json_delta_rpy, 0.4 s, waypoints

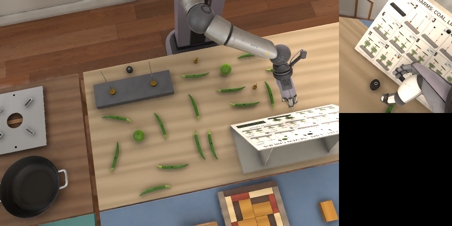R 589 174 67, 0 27 -96, 100 1 0, 54, tips 13 6 104, 20 72 105, 5 73 105, -8 34 55. Base. Camera 902 -316 1109, -31 3 -95, 19 98 -3

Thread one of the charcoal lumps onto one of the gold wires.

{"arm": {"position": {"x": 1.3, "y": 14.7, "z": -12.3}, "rotation": {"roll": 0.2, "pitch": -0.4, "yaw": 0.0}, "thumb": {"thumb_x": 0.2, "thumb_y": 0.0, "thumb_z": 0.0}, "index": {"index_x": 0.0, "index_y": 0.2, "index_z": 0.0}, "middle": {"middle_x": -0.1, "middle_y": 0.0, "middle_z": 0.0}, "ring": {"ring_x": 0.0, "ring_y": 0.1, "ring_z": -0.5}}, "base": {"forward": -0.1, "left": -0.2, "turn_left": 0.0}}
